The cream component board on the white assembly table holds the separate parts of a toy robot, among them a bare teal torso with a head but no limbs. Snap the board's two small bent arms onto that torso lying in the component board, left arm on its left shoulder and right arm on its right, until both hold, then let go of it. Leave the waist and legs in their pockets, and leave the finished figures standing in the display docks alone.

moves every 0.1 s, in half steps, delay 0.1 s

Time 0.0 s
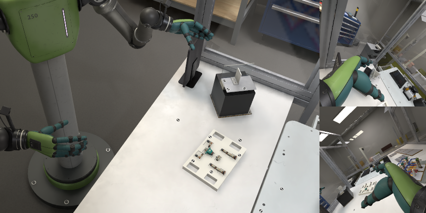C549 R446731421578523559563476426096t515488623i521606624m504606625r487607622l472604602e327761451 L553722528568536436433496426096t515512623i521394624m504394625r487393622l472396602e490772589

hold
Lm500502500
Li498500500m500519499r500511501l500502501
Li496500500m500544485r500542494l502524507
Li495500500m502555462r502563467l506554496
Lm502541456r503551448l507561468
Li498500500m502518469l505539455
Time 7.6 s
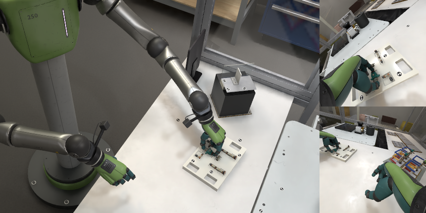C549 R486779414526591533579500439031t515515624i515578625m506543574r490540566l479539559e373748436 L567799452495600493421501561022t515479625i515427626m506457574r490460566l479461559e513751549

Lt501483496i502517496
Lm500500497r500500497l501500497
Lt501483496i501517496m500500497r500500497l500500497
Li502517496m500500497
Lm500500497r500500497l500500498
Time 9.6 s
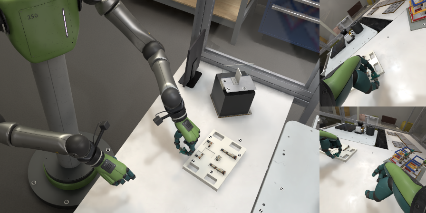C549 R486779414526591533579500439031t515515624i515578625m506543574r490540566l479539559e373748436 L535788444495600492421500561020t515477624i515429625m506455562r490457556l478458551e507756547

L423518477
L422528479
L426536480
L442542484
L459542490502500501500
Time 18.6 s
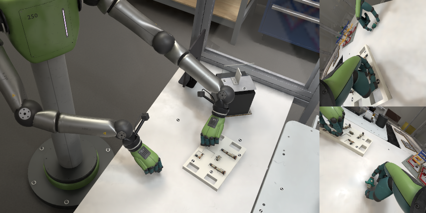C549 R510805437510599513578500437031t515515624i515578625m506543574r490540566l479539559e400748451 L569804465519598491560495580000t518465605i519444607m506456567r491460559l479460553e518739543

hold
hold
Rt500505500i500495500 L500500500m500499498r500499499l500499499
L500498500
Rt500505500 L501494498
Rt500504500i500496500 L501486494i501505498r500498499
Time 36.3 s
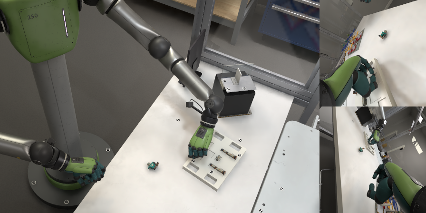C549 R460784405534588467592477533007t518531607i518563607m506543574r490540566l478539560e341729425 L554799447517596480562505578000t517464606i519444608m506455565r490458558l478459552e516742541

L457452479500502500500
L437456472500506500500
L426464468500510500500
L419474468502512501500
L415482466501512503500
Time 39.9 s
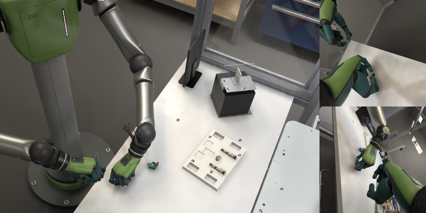C549 R460784405534588467592477533007t518531607i518563607m506543574r490540566l478539560e341729425 L483808420510597476581506558010t517471606i518435608m506457570r490460563l479461557e496755526

Lr500500502l500500502
Lr500500502
Lm500500501
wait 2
L500490500
L502478501
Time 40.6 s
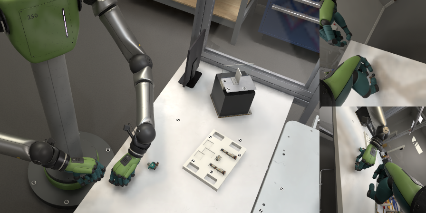C549 R460784405534588467592477533007t518531607i518563607m506543574r490540566l478539560e341729425 L483807420510597476581506558010t517471606i518435608m507457574r490460566l479461560e496755526

L503470502500494500500
L505468503501486503500
L507472504500476507500
L509476505501466510500
L509476505501462510500
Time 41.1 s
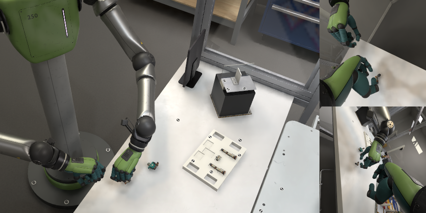C549 R460784405534588467592477533007t518531607i518563607m506543574r490540566l478539560e341729425 L484800421510597479569509571010t517471606i518435608m507457574r490460566l479461560e499755530

L510476506502464508500
L511478509502464508500
L514480511501462510500
L515482509501464510500
L515484509501464510500
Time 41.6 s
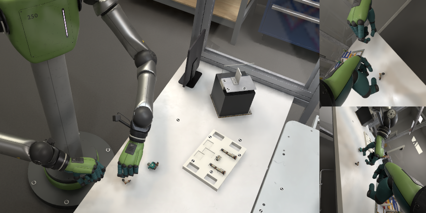C549 R460784405534588467592477533007t518531607i518563607m506543574r490540566l478539560e341729425 L487794423508598482543513590010t517471606i518435608m507457574r490460566l479461560e500757536

L516484512501464510500
R502500501502498501500 L519486516503462511500
R509500505502496504500 L520488514504464509500
R516502512502494508500 L520490514502464508500
R527504518503492511500 L520494514502462508500
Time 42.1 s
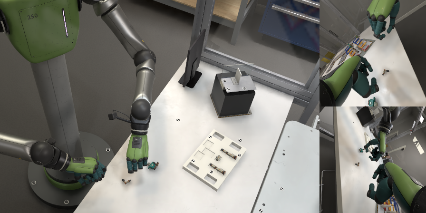C549 R462784407532590469591479535007t518531607i518563607m506543574r490540566l478539560e344728425 L493790427503599486505514599010t517471606i518435608m507457574r490460566l479461560e499761541

R532504521504492514500 L521494515501462510500
R532506521505492515500 L519496516501464510500
R532508521504490514500 L520498517502464508500
R531510523504490514500 L520500517502464508500
R532510521505490515500 L520502517502464508500
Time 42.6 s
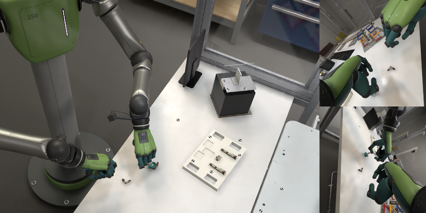C549 R470787413523594475590489542007t518531607i518563607m506543574r490540566l478539560e356728424 L498789431499599487469512594010t517471606i518435608m507457574r490460566l479461560e495766544

R530514520506490513500 L520504517501464510500
R528516519505492512500 L519504516501464510500
R528518519504492514500 L520506517504462509500
R530520520505490515500 L520508517504462509500
R528524516505490515500 L519510516502464508500
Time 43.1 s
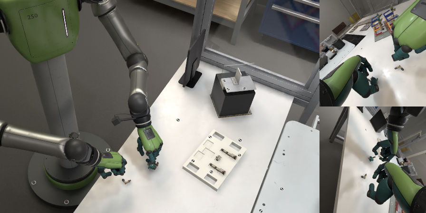C549 R477791418512598482586498550007t518531607i518563607m506543574r490540566l478539560e371729426 L504790436493599487438506578010t517471606i518435608m507457574r490460566l479461560e490769544

R524524514504490514500 L516510516502466508500e488506500
R520522514503492511500 L515510514502470508500
R515520509502494508500 L513508510501476505500
R509514505501496505500 L506506506501484503500
R505508503502498504500 L504504505501488503500
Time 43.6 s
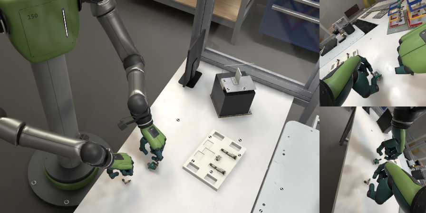C549 R482797422504599485583505556007t518531607i518563607m506543574r490540566l478539560e382730430 L507792439490599486420501560010t517471606i518435608m507457574r490460566l479461560e487771543

R503504502
hold
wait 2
L500500500t501503505i499496506
Lt500513514i497484515
Lt501525518i497469516
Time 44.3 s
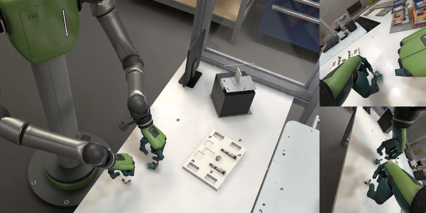C549 R482797422503599486582505556007t518531607i518563607m506543574r490540566l478539560e383731430 L507793439490598486418500558013t518473609i517432612m507457574r490460566l479461560e487771543

Lt500533512i499466508
Lt498528504
Lt497516499i501490499
Lt498507498
hold
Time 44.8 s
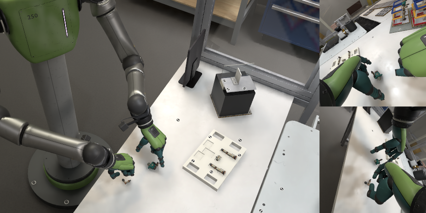C549 R482797422503599486582505556007t518531607i518563607m506543574r490540566l478539560e383731430 L507793439490598486419500558071t516511623i515394624m507457574r490460566l479461560e487771543

R500502500
R502514497
R505528496501500503500e515506509
R506538497e522510513
R506540497502498501500
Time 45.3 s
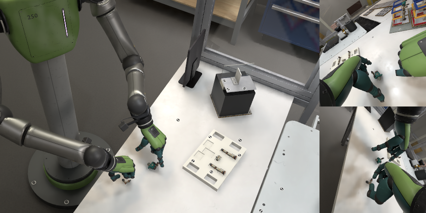C549 R483801421502599487582506556007t518531607i518563607m506543574r490540566l478539560e384732431 L507793439490598486419500558071t515512622i515396624m507457574r490460566l479461560e487771543

R502536497502498501500
R502528497502500501500
R501522498
R500516500
R500508500
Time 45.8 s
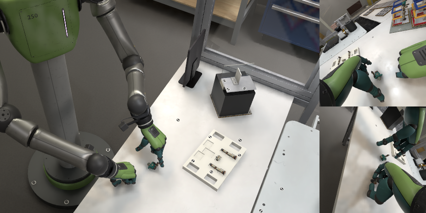C549 R483810421502599488582505557007t518531607i518563607m506543574r490540566l478539560e389736435 L507793439490598486419500558071t515512622i515396624m507457574r490460566l479461560e487771543

R500506500
hold
R498506499i499501502
hold
hold
Ri499502503
hold
Ri499503503
hold
hold
Ri499504503
hold
hold
hold
Ri499504503
Ri499505503
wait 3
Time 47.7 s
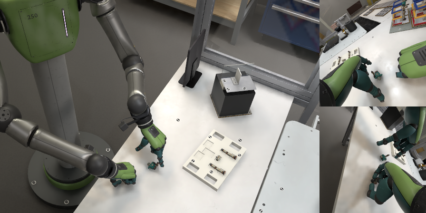C549 R484810421502599488582505557007t518531607i518563608m506543574r490540566l478539560e389736435 L507793439490598486419500558071t515512622i515396624m507457574r490460566l479461560e487771543

Ri498505503
hold
hold
hold
Ri498505503
hold
Ri498506503
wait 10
R500506500t500503500i500499502 Lt500493502i500503501
R500504500t500505500i500496501 Lt500487502i500509501
Ri501495500 Lt500486502i500512501
R498504499i501494500 L500502500i500509500
Ri501495500 L504508498i500505498
Rt500499500i500498500 L507514492i500506499
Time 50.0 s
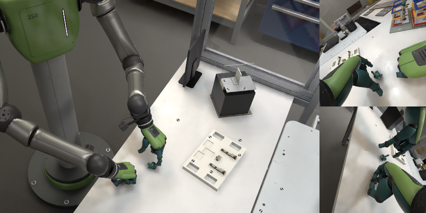C549 R484810421502599488582505557000t518536607i519559608m506543574r490540566l478539560e389736435 L507793439490598486419500558050t515498626i515409626m507457574r490460566l479461560e487771543

Rt500499499i500499499r500500499l500500499 L509520489t499513498i499511500
Rt500502498i500497498m500500497r500500497l501500497 L509526489t499503499i500504500
Rt500503497 L510530492500498500500t500493500i501507500m500500498r500500499l500500499
R498502499t501504498i501496499m500500497r500500497l501501497 L506528494t500496500i500503500m499500500r499500500l501500500
Rm500500497r500500497l501500497 L504524498t500494499i500504500r500500501l501500500
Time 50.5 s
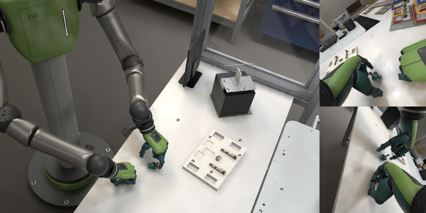C549 R484810421502599488582505557000t517535606i519556607m506543572r490540564l479539557e389736435 L510799437490599486418500558047t515499625i515418625m507457574r490460566l479461560e486771542

Rm500500497r500500497l500500498 L503518499t500492499m500500501r500500501
Rt500504499i500496499m500500497r500500497l500500498 L503512499
Rm500500497r500500497l500500498 L500506500t500499500i500502500
Rm500500497l500501498 Lt500494500i500509499m500500499r500500498l500500499
Lt500498500i500499500m500499500r500500499l499500500
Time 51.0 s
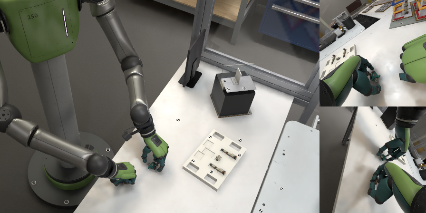C549 R484810421502599488582505557000t518536606i519556607m506543567r490540560l479540554e389736435 L510803436490599486418500557035t515490624i515422625m506457574r490460566l479461560e485771542

Rm500500497r500501498l500501498 Lt500495500i500497500
Lm500500501r500500501l500500501
hold
Ri501496498m500501499r500501499l500501499
Lt500497500i500503500
Lt500495500i500505500
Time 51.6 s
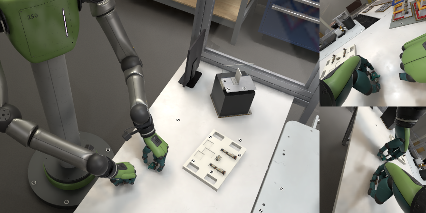C549 R484810421502599488582505557000t518536606i519556607m506544563r490541557l478541551e389736435 L510803436490599486418500557031t515485624i515422625m506457575r490460566l479461560e485771542

Rm500501500r499502500 Lt500495500
Lt500495500i500505500
Lt500496500i500505500
Lt500496500i500505500
Lt500498500i500503500
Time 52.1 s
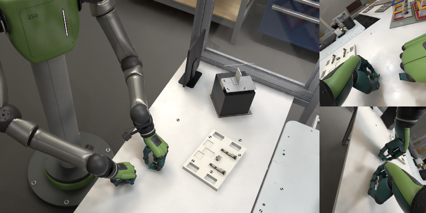C549 R484810421502599488582505557000t518536606i519556607m506545563r490543556l478542551e389736435 L510803436490599486418500557022t515479625i515428626m506457574r490460566l479461560e485771542

Lt500491498i501509498m500500498r500500498l500500498
Lt501485496i502515496m500500497r500500497l501500497
Lt501483496i502516496m500500497
Lt501482496i502517496m500500497r500500497l501499497
Lm500500497r500500497
Lm500500497l500500498
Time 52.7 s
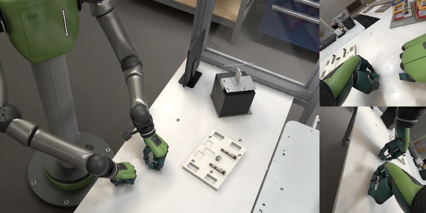C549 R484810421502599488582505557000t518536606i519556607m506545563r490543556l478542551e389736435 L510803436490599486418500557020t515478624i515430625m506457570r490460562l479460556e485771542

Lt502483496m500500497r500500497l500500498
R498500499
R498496499 Lm500500497r500499497l500499498
R500490500
R502482501 Lm500500497l500499498
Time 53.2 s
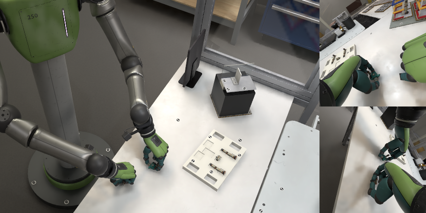C549 R483809421502599488582506557000t518536606i519556608m506545563r490543556l478542551e389736435 L510803436490599486418500557020t515477624i515429625m506456566r490460558l479460553e485771542

R502476501 Lm500499498r500499498
R502470501502502497500 L500494500
R503466502506502490500 L500486500
R505464503511504481500 L501480498497504505500m500499499r499498499l500499499
R504464505514508476500e460508488 L501480498492508509500
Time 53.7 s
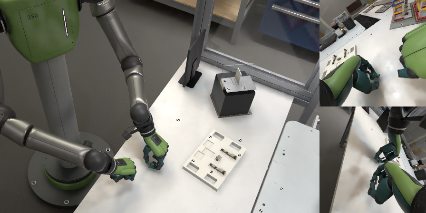C549 R484801421507599491583500556000t518536606i519556608m506545563r490543556l478542551e386734433 L510801436490598486418500558020t515477624i515429625m506456564r490459556l478459552e485771542

R504464505515508474500 L500478500486514515500
R507464504516508472500 L499478502483520520500
R509466505516508472500 L502478501481522524500
R509466505516508472500 L500478500481522524500
R511468509516508472500 L498478499481522524500
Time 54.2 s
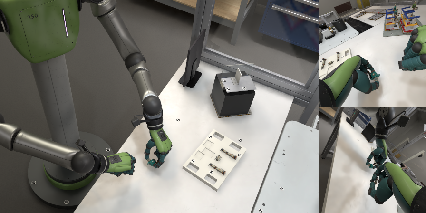C549 R487791423531595503583471547000t518536606i519556608m506545563r490543556l478542551e376738431 L509795436470592476429495571020t515477624i515429625m506455563r490457556l478458551e489771547

R513470510516508472500 L498480499481520524500
R515472509515508471500 L498480499481520524500
R517474510515508471500 L496480500481522524500
R521476515516508472500 L497480498481522524500e514492504
R524480514515508474500 L497482498480520525500e512492500
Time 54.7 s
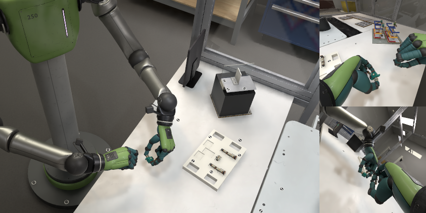C549 R492783426555582513575444535000t518536606i519556608m506545563r490543556l478542551e371748436 L507789436445579471447494584020t515477624i515430625m506455563r490457556l478458551e493769550

R527486514514508473500 L495484497480520525500
R530494516513506475500t501503499i501495497r500500499e521536536 L493482496480520523500
R529504515508504486500 L493484496482518519500
R526510511503502495500 L494488499488514516500
R518510508 L494494499493510512500
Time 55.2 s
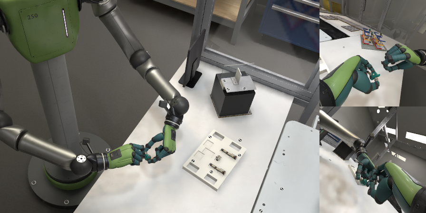C549 R501781430570569518565428525000t518536606i519556607m506545563r490543556l478542551e376757445 L505784435425559471464500593020t515477624i515430625m506455563r490457556l478458551e494767546

R510508506 L497496498494506506500
hold
hold
R500500500
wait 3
R503502502497502505500
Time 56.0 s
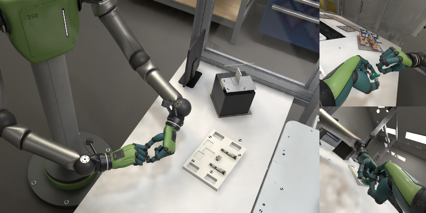C549 R502782431570569518565428524000t518536606i519556607m506545563r490543556l478542550e377757446 L504783435422556472467502594020t515477624i515430625m506455563r490457556l478458551e494767545

R507504504492506509500
R505502503493506508500
R502502504494504506500
hold
R502500501499500502500
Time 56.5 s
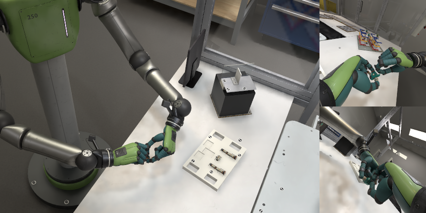C549 R503783432567574511570433526000t518536606i519556607m506545563r490543556l478542550e376755443 L504783435422556472467502594020t515477624i515430625m506455563r490457556l478458551e494767545

R502500501499500502500
hold
R500500500
hold
hold
hold
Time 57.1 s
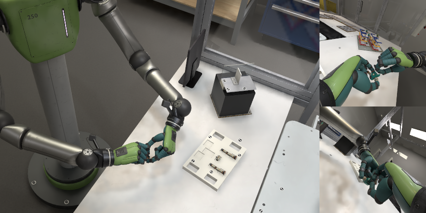C549 R503783432566574511570434526000t518536606i519556607m506545563r490543556l478542550e376755443 L504783435422556472467502594020t515477624i515430625m506455563r490457556l478458551e494767545

R502502501
R502504504
R502504504 Lt503483496
R503504502
R501504503
R499502506 L500500500
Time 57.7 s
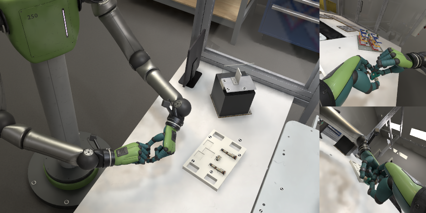C549 R504784432566574511570434526000t518535606i519555607m506545563r490543556l478542550e377755444 L504784435422556472467502594020t516478624i515430625m506455563r490457556l478458551e494767545

R498502508
R499502506
R499502506
R499500506
R499500506
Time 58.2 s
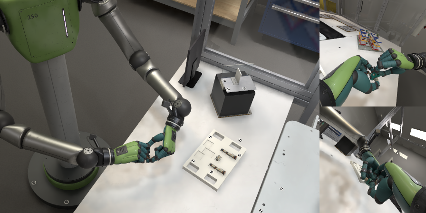C549 R503784434566574511570434526000t518535606i519555607m506545563r490543556l478542550e376756444 L504784435422556472467502594021t515479624i515431625m506455563r490457556l478458551e494767545

hold
R500502504
hold
R501500498
R501500494
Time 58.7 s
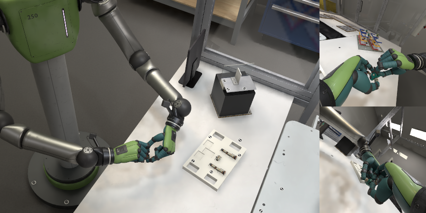C549 R503784434566574511570434526000t518535606i519556607m506545563r490543556l478542550e376756444 L504784435422556472467502594021t515479624i516431625m506455563r490457556l478458551e494767546

R502500492
R502500492
R501500494
R501500494
hold
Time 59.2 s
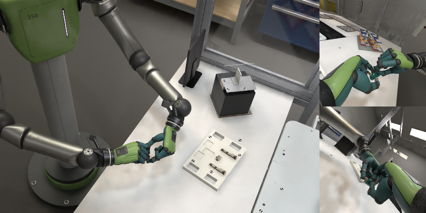C549 R504784432566574511570434526000t518535606i519555607m506545563r490543556l478542550e377755444 L504784435422556472467502594020t517477624i515429626m506455563r490457556l478458551e494767545

hold
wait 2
Lt500484496i502518495
hold
hold
R499502502t500502500i500498499
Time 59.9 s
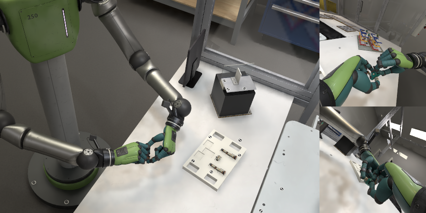C549 R504783432566574511570434526000t519535606i519555607m506545563r490543556l478542550e377755444 L504783435422556472467502594020t517477624i514429625m506455563r490457556l478458551e494767545

R498502503t500501500i500499500
Rt500499500i500501500
Rt500498500i500502500 Lt499484496
R502500501t500497501i500502500
Rt500497500i500503500
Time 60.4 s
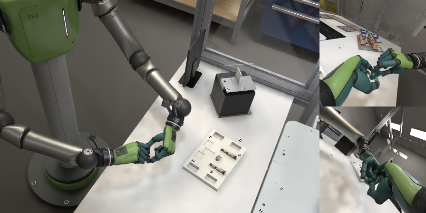C549 R503784433566574511570434526002t518534606i519557607m506545563r490543556l478542550e376756444 L504783435422556472467502594020t516477624i514429625m506455563r490457556l478458551e494767545

Rt500494500i499509500m500499504r500500503l500499503
Rt499496500m500500506r500499504
Rt499497500m500500506r500498507l501498506
Ri499501500m500500506l501499503
R498498499m500499505r500501503
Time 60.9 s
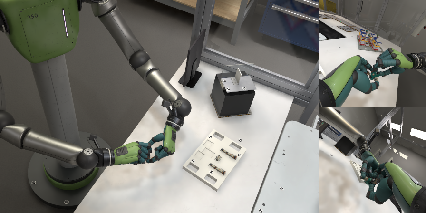C549 R504784433566574511570434526012t518528606i518566607m506545570r490541562l478540556e377755444 L504783435422556472467502594020t515477624i514429625m506455563r490457556l478458551e494767545

R494494499m500499504r500500502l500500502
R489490496r500500502
R480484491r500499503
R472478488l500500502e468486479
R463476485501504503500 L500500500
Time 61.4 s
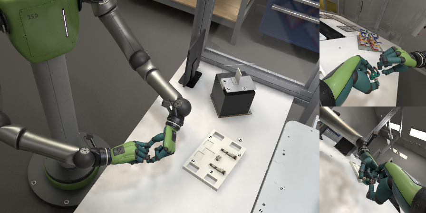C549 R499780431566574511570434526012t518528606i517566607m506543574r490541566l478540558e372754441 L504783435422556472467502594020t515477624i514429625m506455563r490457556l478458551e494767545

R457474482500508504500 L503500502
R457476482498514508500l501499501 L516498505506496494500
R462482487496518511500 L531496511509490489500
R465484489496518511500 L540494515509488485500
R471488490497516512500 L540494515510488483500
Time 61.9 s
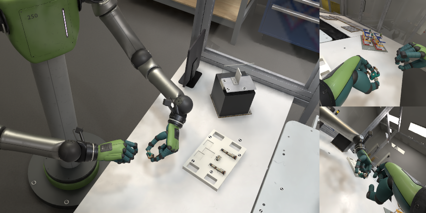C549 R489775426560580500578440518012t518528606i517566607m506543574r490540566l479539560e358741430 L510783437428563470461500592020t515477624i514429625m506455563r490457556l478458551e497766548

R473492491498514511500e483406455 L541494513512488484500
R473492495499510509500 L540496512511488486500
R476494497499510509500e476504502 L535498511511490486500
R480496495498512508500e476534514 L531498511510492487500
R477496491498514508500e473542519 L537498512509490485500
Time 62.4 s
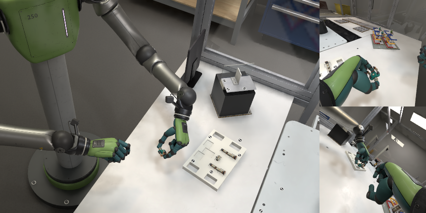C549 R482773424553584492584447510012t518528606i517566607m506543574r490540566l479539560e354730425 L520782440440574470453497588020t515477624i514429625m506455563r490457556l478458551e501764551

R468494488496518511500e472542520 L547498514512486479500
R461494484495522513500 L559496519516482477500
R459494483495524513500 L563498519517480475500
R461496484495522513500 L563502519517480475500
R468498488496518511500 L560504517517482475500
